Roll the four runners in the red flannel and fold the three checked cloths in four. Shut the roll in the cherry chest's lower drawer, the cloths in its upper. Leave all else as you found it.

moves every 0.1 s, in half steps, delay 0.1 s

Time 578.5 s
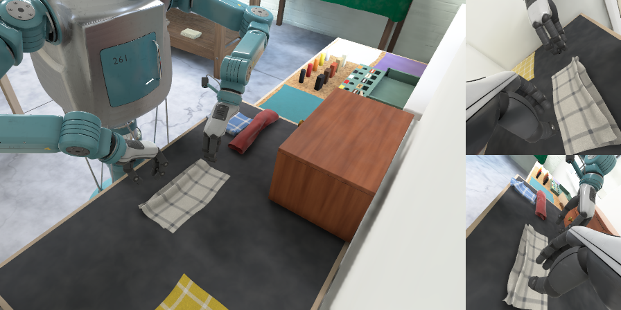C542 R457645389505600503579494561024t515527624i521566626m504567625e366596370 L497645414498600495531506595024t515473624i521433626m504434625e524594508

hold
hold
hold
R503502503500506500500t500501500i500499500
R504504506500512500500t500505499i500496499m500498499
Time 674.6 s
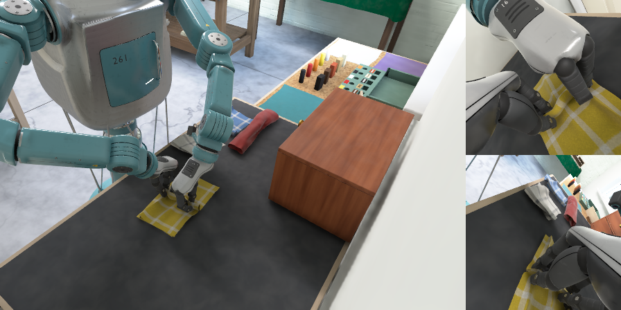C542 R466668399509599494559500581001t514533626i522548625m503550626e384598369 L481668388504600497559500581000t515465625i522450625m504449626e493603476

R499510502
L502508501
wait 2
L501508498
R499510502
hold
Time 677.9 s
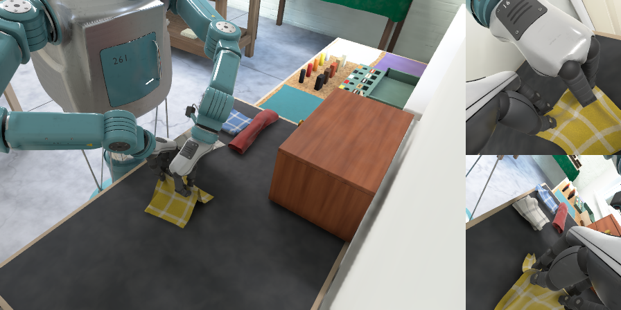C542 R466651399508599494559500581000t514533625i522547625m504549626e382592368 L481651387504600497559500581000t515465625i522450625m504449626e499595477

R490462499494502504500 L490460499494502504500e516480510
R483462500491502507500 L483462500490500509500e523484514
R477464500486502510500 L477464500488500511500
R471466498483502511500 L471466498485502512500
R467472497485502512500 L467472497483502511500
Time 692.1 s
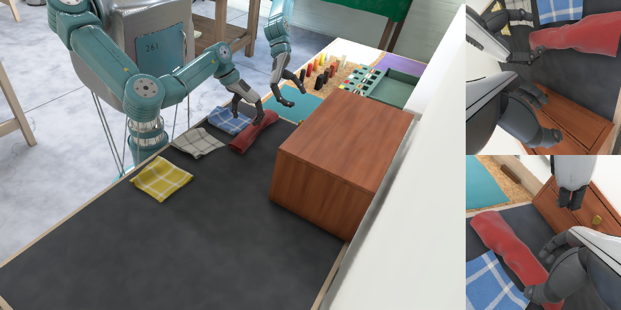C542 R522656470499600499591500460054t515513624i521581625m504582625e453612424 L560636476573554458565462566050t515486624i521421625m504420625e547582579

R531516515501526498500 L527504526496516482500
R520510509501516498500 L517504517498510489500
R509506503501508498500 L508500507
L503500503
L499500502500500500500
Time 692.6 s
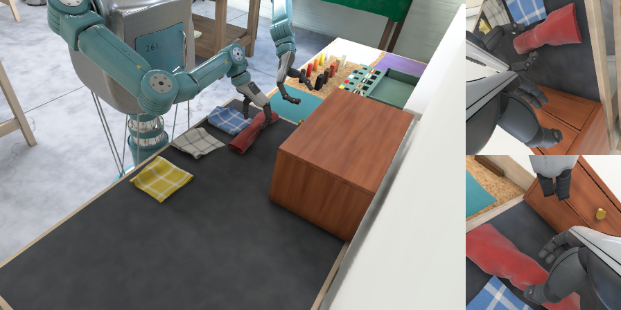C542 R529660474500600500581500442054t515513624i521581625m504582625e459614434 L566637482574542448567455559050t515486624i521421625m504420625e545581587

L500500500
hold
R500504500
R501508498e501496498
R501516498
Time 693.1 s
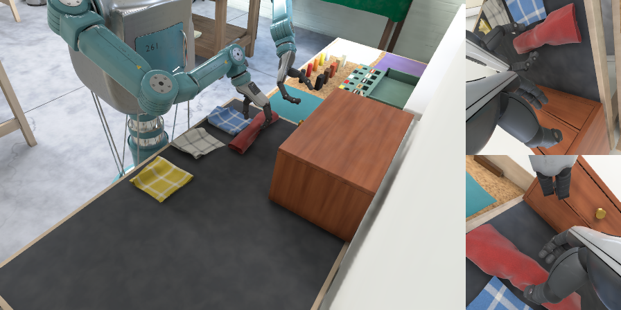C542 R529660474500600500582500442054t515513624i521581625m504582625e458614434 L566637482574542448567455559050t515486624i521421625m504420625e545581587

R503520497
R503522497
R501520498
R500518500
R500516500
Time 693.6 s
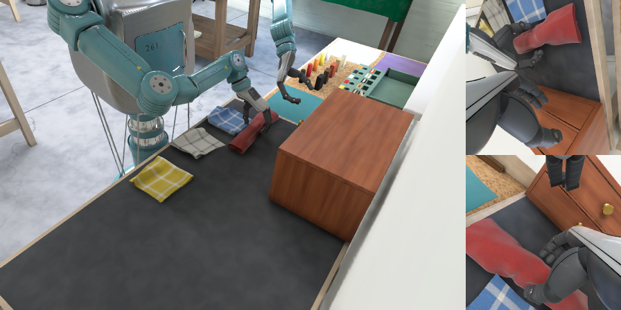C542 R530665473500600500582500442054t515513624i521581625m504582625e458616435 L566637482574542448567455559050t515486624i521421625m504420625e545581587

R500512500
R500506500
R500502500
hold
hold
Rt500506500i500495500m500495500
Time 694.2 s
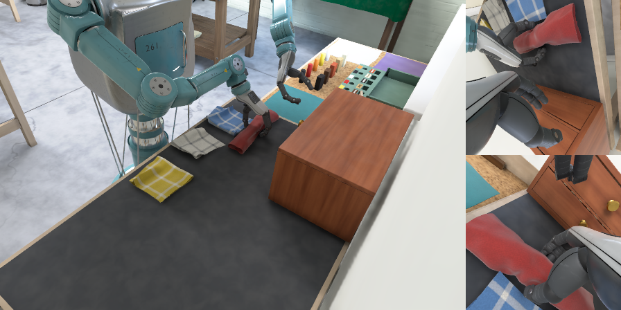C542 R530668473500600500582500442054t515513624i521581625m504582625e457617435 L566637482574542448567455559050t515486624i521421625m504420625e545581587

hold
Ri500495500m500495500
Rt500504500i500495500m500495500
Rt500504500i500495500m500495500
Ri500495500m500495500
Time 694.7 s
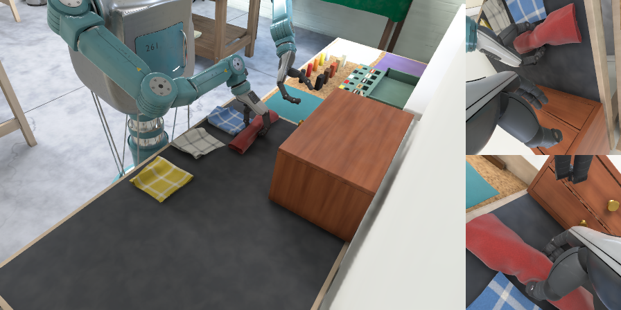C542 R530668473500600500582500442040t515519624i521574625m504575625e457617435 L566637482574542448567455559050t515486624i521421625m504420625e545581587

Rt500504500i500495500m500495500
Rt500504500i500495500m500495500
Rt500504500i500495500m500495500
Rt500504500i500495500m500495500
Rt500505500i500495500m500495500
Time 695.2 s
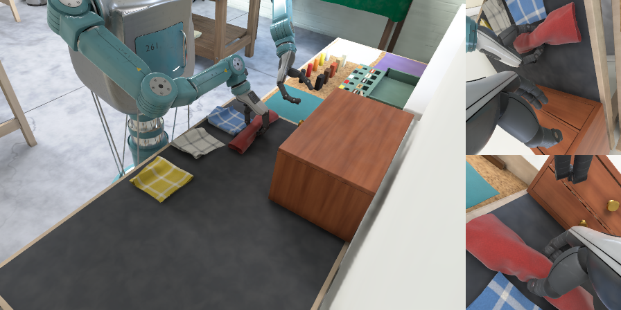C542 R530668473500600500582500442028t515524625i521567625m504568625e457617435 L566637482574542448567455559050t515486624i521421625m504420625e545581587

Ri500495500m500494500
Rt500501500i500494500m500494500
Ri500493499m500493499
Ri500492499m501492499
Rm501492499
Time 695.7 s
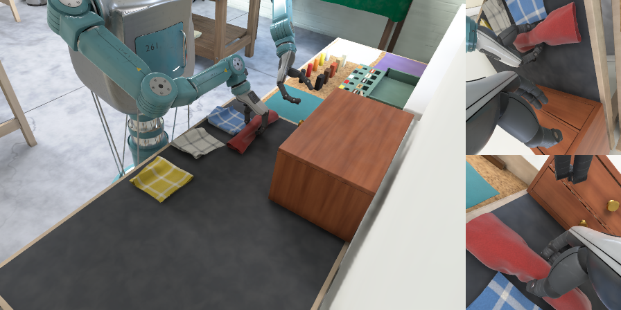C542 R530667473500600500582500442026t515521625i522562626m504562626e457617435 L566637482574542448567455559050t515486624i521421625m504420625e545581587

Ri499498499m500492499
Rt501508499i499497499m500496498
Rt501516497i499492498m500495497
Rt501523495i499488496m501493496
Rt502526494i499485495m501491496
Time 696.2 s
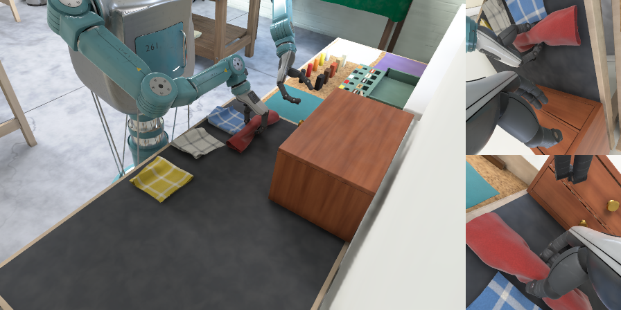C542 R530667473500600500582500442025t515520625i521560626m504560627e457617435 L566637482574542448567455559050t515486624i521421625m504420625e545581587

hold
hold
R497502501t502526493i499485494m500490495
hold
hold
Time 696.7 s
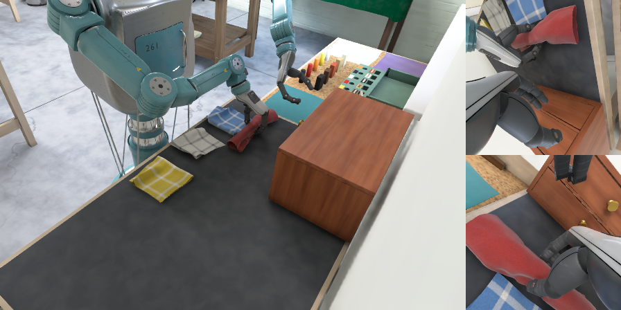C542 R530667473501600500582500442023t514521625i520559626m504560627e457617435 L566637482574542448567455559050t515486624i521421625m504420625e545581587

Rm500490496
hold
hold
R499502502
hold
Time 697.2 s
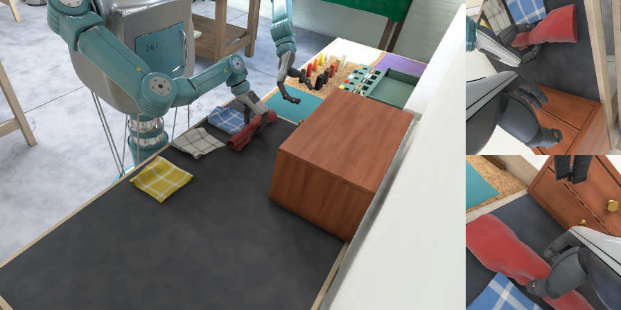C542 R529667473500600500582500442023t514521625i520558626m504560627e457617435 L566637482574542448567455559050t515486624i521421625m504420625e545581587

hold
R498502499
hold
hold
hold
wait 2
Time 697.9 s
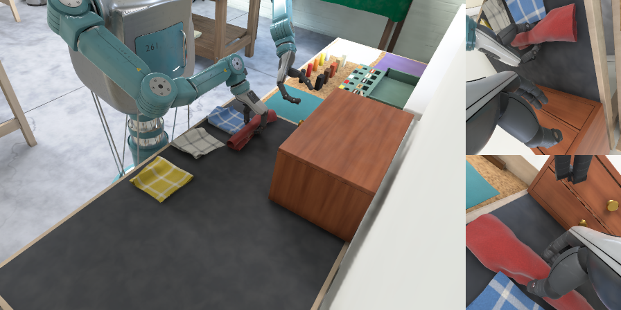C542 R529667473500600500582500442023t514521625i520558626m504560627e457617435 L566637482574542448567455559050t515486624i521421625m504420625e545581587

hold
hold
hold
hold
hold
hold
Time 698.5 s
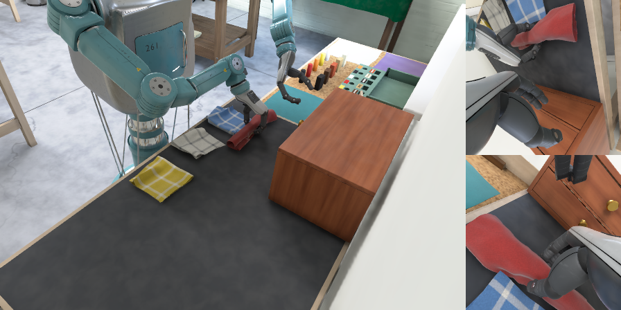C542 R529667473500600500582500442023t514521625i520558626m504560627e457617435 L566637482574542448567455559050t515486624i521421625m504420625e545581587

hold
hold
hold
hold
hold
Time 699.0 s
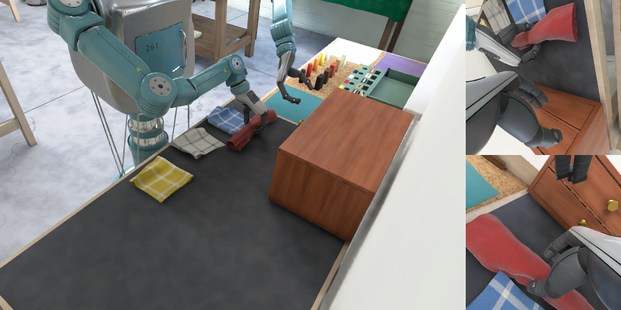C542 R529667474500600500582500442023t514521625i520558626m504560627e457617435 L566637482574542448567455559050t515486624i521421625m504420625e545581587

hold
hold
hold
hold
hold
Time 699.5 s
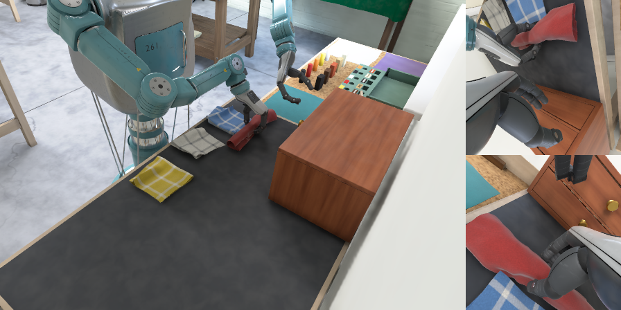C542 R529667473500600500582500442023t514521625i520558626m504560627e457617435 L566637482574542448567455559050t515486624i521421625m504420625e545581587

hold
hold
hold
hold
hold
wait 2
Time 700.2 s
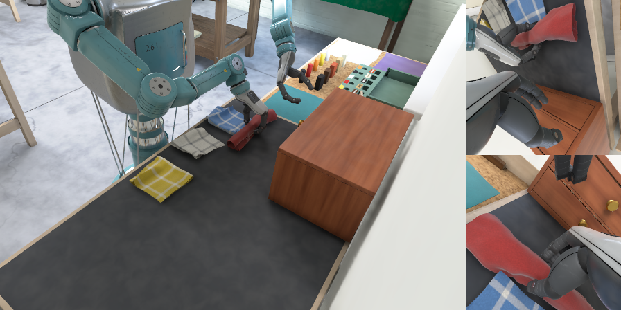C542 R529667473500600500582500442023t514521625i520558626m504560627e457617435 L566637482574542448567455559050t515486624i521421625m504420625e545581587

hold
hold
hold
hold
hold
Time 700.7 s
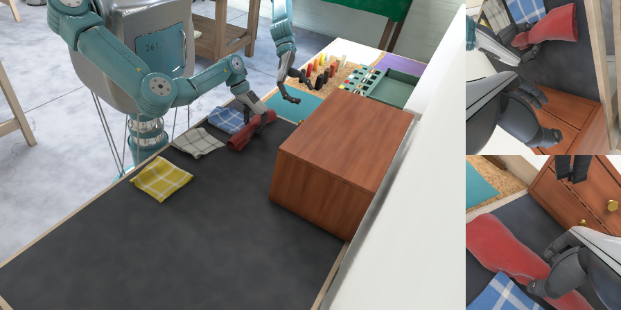C542 R529667474500600500582500442023t514521625i520558626m504560627e457617435 L566637482574542448567455559050t515486624i521421625m504420625e545581587

hold
hold
hold
hold
hold
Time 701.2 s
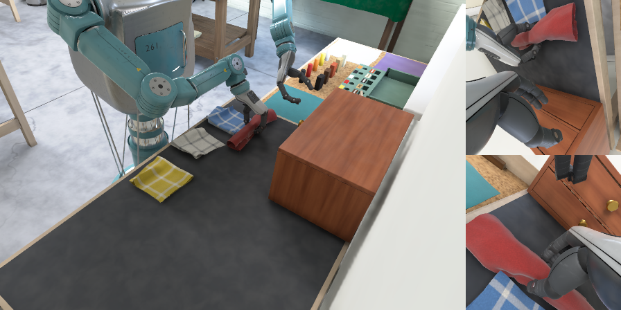C542 R529667474500600500582500442023t514521625i520558626m504560627e457617435 L566637482574542448567455559050t515486624i521421625m504420625e545581587

hold
hold
hold
hold
hold
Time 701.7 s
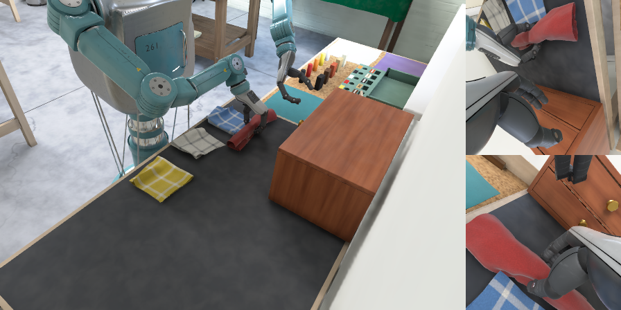C542 R529667473500600500582500442023t514521625i520558626m504560627e457617435 L566637482574542448567455559050t515486624i521421625m504420625e545581587

hold
hold
hold
hold
hold
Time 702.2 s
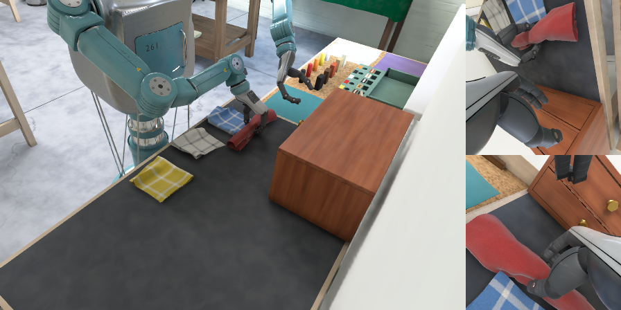C542 R529667473500600500582500442023t514521625i520558626m504560627e457617435 L566637482574542448567455559050t515486624i521421625m504420625e545581587

hold
hold
hold
hold
hold
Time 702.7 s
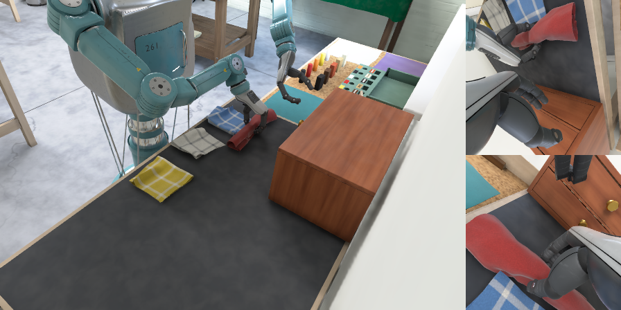C542 R529667473500600500582500442023t514521625i520559626m504560627e457617435 L566637482574542448567455559050t515486624i521421625m504420625e545581587

hold
R503500499
R503496497
R505492498
R505488498500500500500
R505484498
R505482498
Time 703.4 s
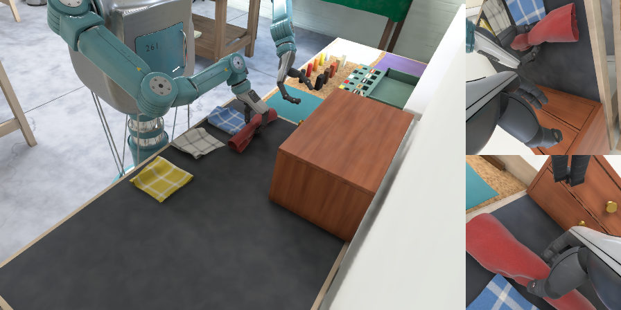C542 R530666473500600500582500442023t514521625i520559626m504560627e458616435 L566637482574542448567455559050t515486624i521421625m504420625e545581587

R505480498
R503480497
R503482497
R503486497
R503490499
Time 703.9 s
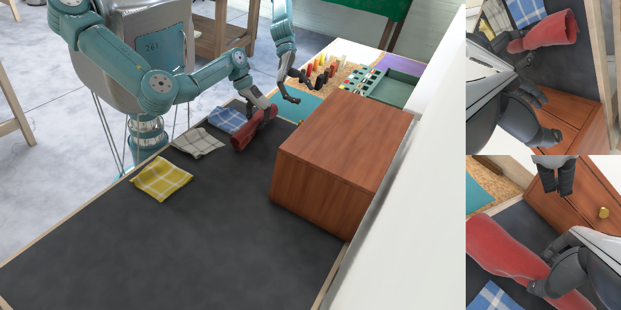C542 R531661472500600500582500442023t514521625i520559626m504560627e458614434 L566637482574542448567455559050t515486624i521421625m504420625e545581587

hold
hold
hold
R499496497
R496490492 L501502498
R495480483e498486480 L501502496
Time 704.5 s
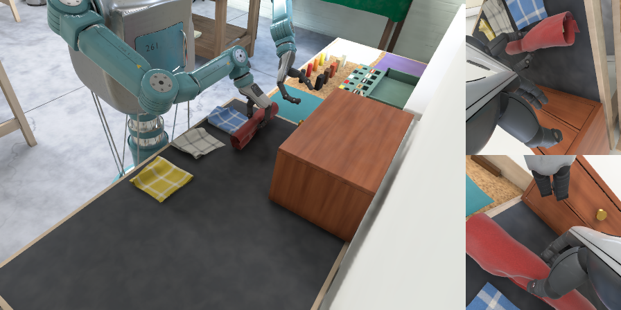C542 R531660472500600500582500442023t514521625i520559626m504560627e459614434 L566637482574542448567455559050t515486624i521421625m504420625e545581587

R493474476 L499502496
R492470474 L500500494
R490470473 L500502494
R486474467499500502500 L498506489501498498500e505500485
R483480458 L493508483502496494500
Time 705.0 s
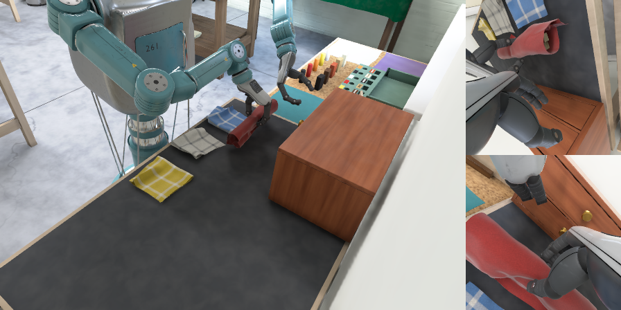C542 R529653466500600500582500442023t514521625i520559626m504560627e457610428 L567637481574542448567455559050t515486624i521421625m504420625e545582586

R476488447 L490512473503494491500
R468494440 L488516468504492489500
R465498437e455494448 L487518466502492488500
R466498435e452492449 L485516465502490488500
R468496436e449494452 L484516467503490486500
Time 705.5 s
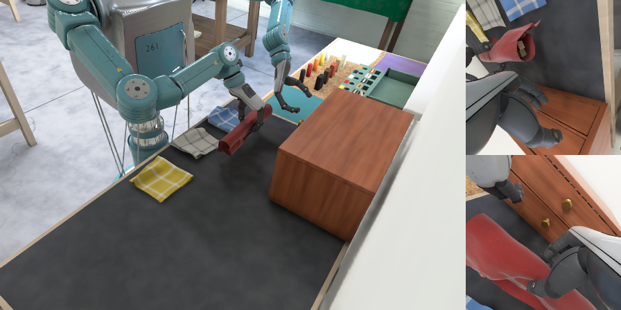C542 R522650452500600500582500442023t514521625i520559626m504560627e448609416 L564640474580537453560448561050t515486624i521421625m504420625e547587577

R466498435e448494454 L485518465505490487500
R466498435e447492458 L485518465504492489500
R466498435e444492461 L485518465502492488500
R465500437e442492465 L486516467501494490500
R463500436e442490467 L486518467502496494500
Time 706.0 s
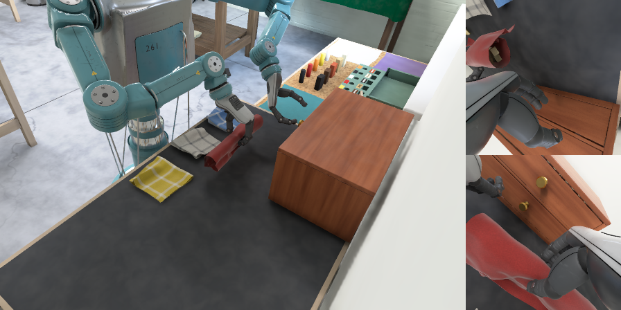C542 R513650435500600500582500442023t514521625i520559626m504560627e434607405 L561645465587529461548440564050t515486624i521421625m504420625e548594563

R463500436e441490469 L486516467
R463502436e440488472 L485516469
R463504438 L487516470
R463502438 L486516467
R463502436 L486516467
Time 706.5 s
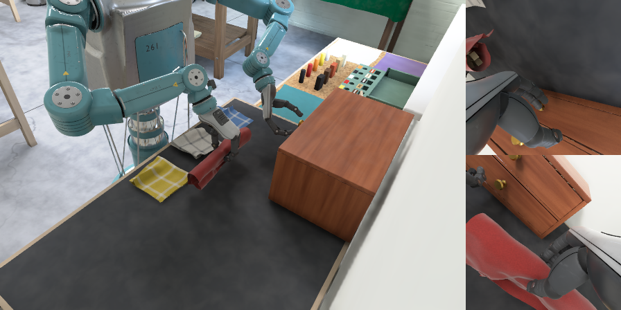C542 R503650418500600500582500442023t514521625i520559626m504560627e418604397 L557649456589527463545438564050t515486624i521421625m504420625e547598553

R463502436 L487516470
R463502436 L487516470
R463502438 L487516470
R464502439 L487516470
R467504444e454480492 L487516470
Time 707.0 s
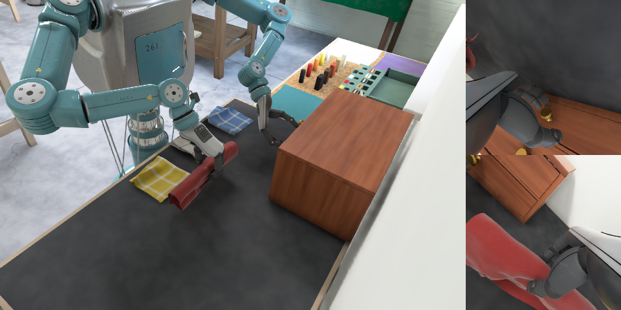C542 R493651401500600500582500442023t514521625i520559626m504560627e403601394 L554653448589527463545438564050t515486624i521421625m504420625e544602544

R476502455 L491512478
R483500471 L495506485
R492498487
R497500497
hold
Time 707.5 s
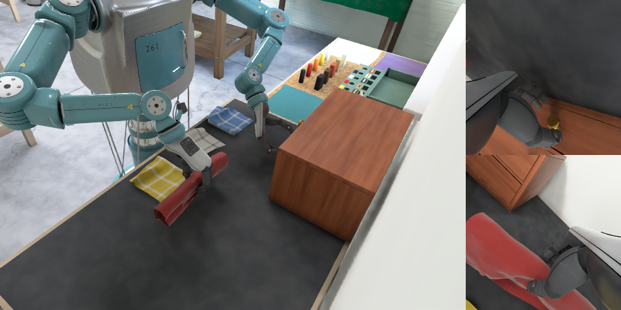C542 R487651391500600500582500442023t514521625i520559626m504560627e395598393 L552656443589527463545438564050t515486624i521421625m504420625e542604539

hold
hold
R500498500
hold
hold
